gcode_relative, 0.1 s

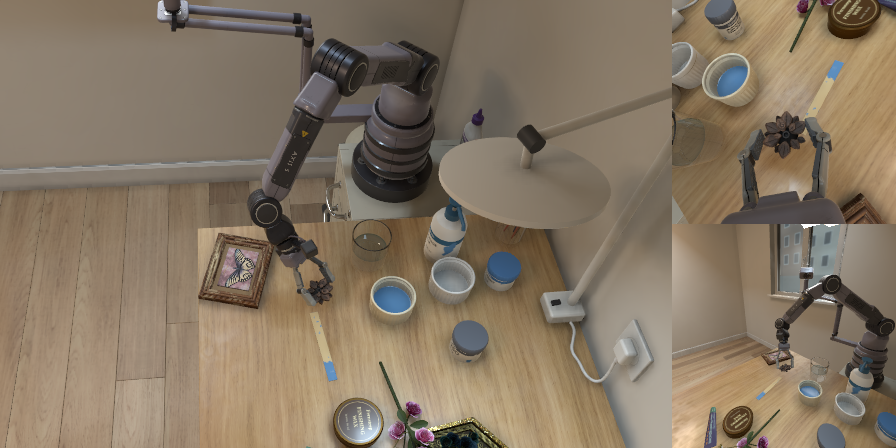R 459 -246 64, 41 50 -76, 77 -64 -1, 53. Camera 1204 -399 1232, -60 14 -79, 12 99 8

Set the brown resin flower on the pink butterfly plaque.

G91 G1 X-12.1 Y-19.4 Z-0.3 A0.0 B-0.2 C-2.7 S43.9
